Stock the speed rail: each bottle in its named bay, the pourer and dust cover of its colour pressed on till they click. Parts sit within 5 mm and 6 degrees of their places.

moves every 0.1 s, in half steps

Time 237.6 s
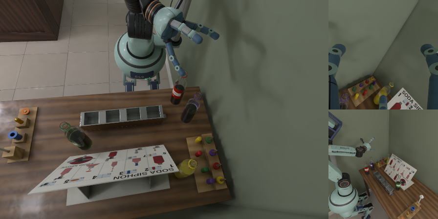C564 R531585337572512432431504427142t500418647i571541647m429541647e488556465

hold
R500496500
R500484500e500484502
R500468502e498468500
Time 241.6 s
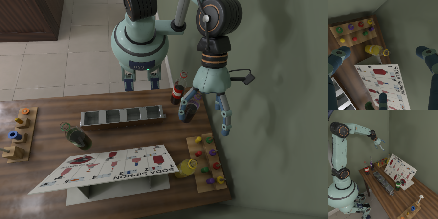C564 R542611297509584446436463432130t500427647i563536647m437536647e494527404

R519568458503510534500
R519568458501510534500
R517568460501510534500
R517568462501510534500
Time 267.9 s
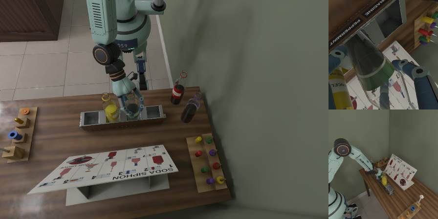C564 R483668330539576448545435439070t500421644i521515649m480514649e460546408

R500504500t500497501i510504500m491504500
Rt500502502i509503499m491503499
Rt500504502i509503498m491503498
Rt500504502i509504499m491504499
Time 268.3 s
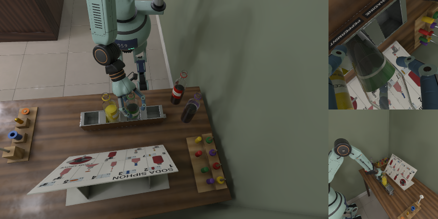C564 R483669330539576448545435439083t500421646i530518648m470518648e460546408

Ri509504499m491504499
Ri506503499m494503499
hold
R500498500
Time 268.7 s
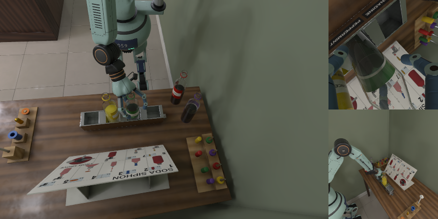C564 R483669330539576448545435439094t500424647i539522647m462522647e460546408

R500490500
R498478500
R496456504
R495438508
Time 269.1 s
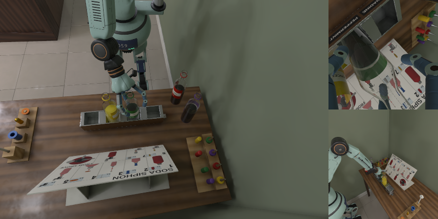C564 R483663331539576448545435439095t500424647i539523647m461522647e459543412

R489426517
R483418523
R480420527
R480426529500498500500
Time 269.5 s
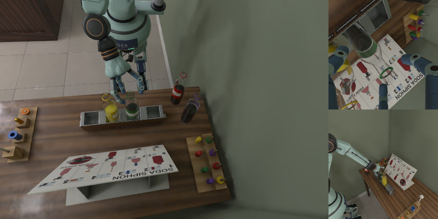C564 R479644336539576448545435439095t500424647i539523647m461522647e458533426

R486442525500494500500
R495458520500490500500
R520472525498480500500
R546480535498472500500
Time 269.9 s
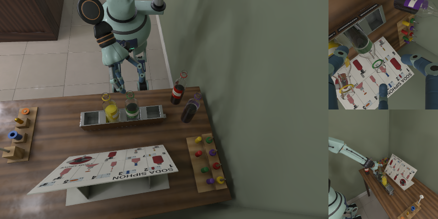C564 R480636341543576451551435444095t500424647i539523647m461522647e458529436

R569490544500466502500
R583496549500464502500
R589504550502464500500
R589508548502464500500
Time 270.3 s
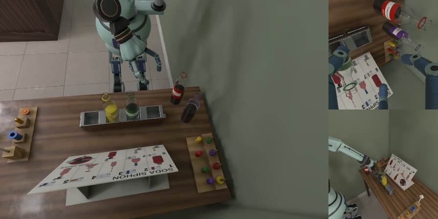C564 R500635353554577465566436461095t500424647i539523647m461522647e460528439

R589512548502464500500
R589512546502466500500
R577512539502470500500
R560512530502474500500
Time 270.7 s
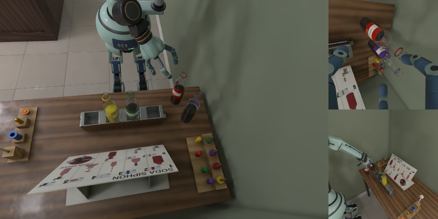C564 R518638363560577480574437477095t500424647i539523647m461522647e464529437

R539508520502480500500
R521506511500488498500
R508504503
hold
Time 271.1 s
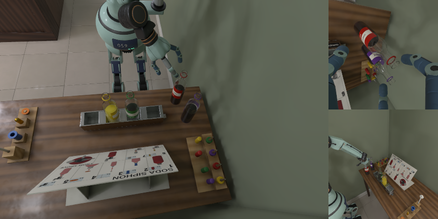C564 R522639365562577485575436483095t500424647i539523647m461522647e466530435

hold
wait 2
R502506500
R508516499
R514534499
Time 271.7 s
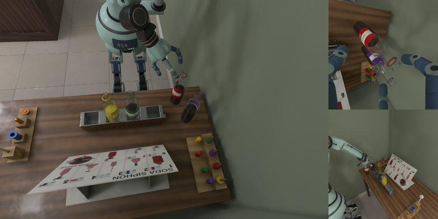C564 R523641365562577485575436483095t500424647i539523647m461522647e466530433

R520548499
R528560498
R532570498
R530564496
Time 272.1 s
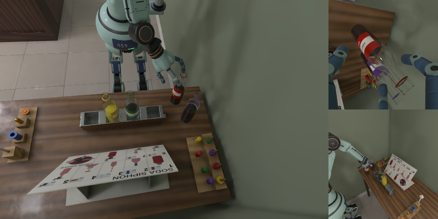C564 R529654365562577485575436482095t500424647i539523647m461522647e471536424

R526550496
R524540496
R524534496
R524530494
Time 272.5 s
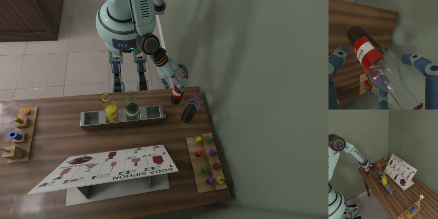C564 R535664364562577485575436482095t500424647i539523647m461522647e476542417

R522528495
R518524495
R514516497
R506508498
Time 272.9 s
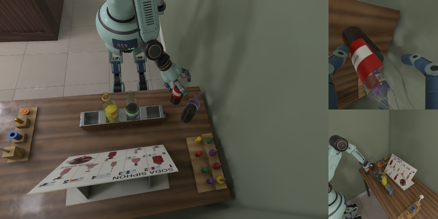C564 R538669363562577485575436482095t500424647i539523647m461522647e479545413

hold
R500500500
hold
Rt500508500i492495500m509495500
